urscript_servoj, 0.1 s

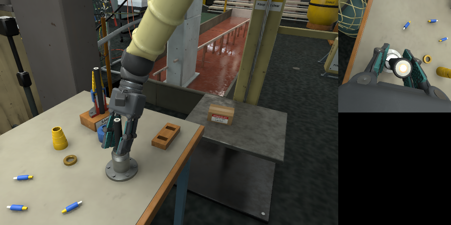R joints 124 13 2 89 22 -51 45, 779 -223 106, -16 47 -87, 94 34 1, 37. Torso joints 675. Camera 346 19 513, 60 -60 -53, -69 -72 4
servoj([2.1686, 0.2298, 0.0395, 1.5577, 0.3766, -0.8897, 0.7906])
rq_move(171)
set_torso([0.675])

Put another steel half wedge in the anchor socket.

servoj([2.1643, 0.2310, 0.0400, 1.5552, 0.3767, -0.8889, 0.7890])
rq_move(118)
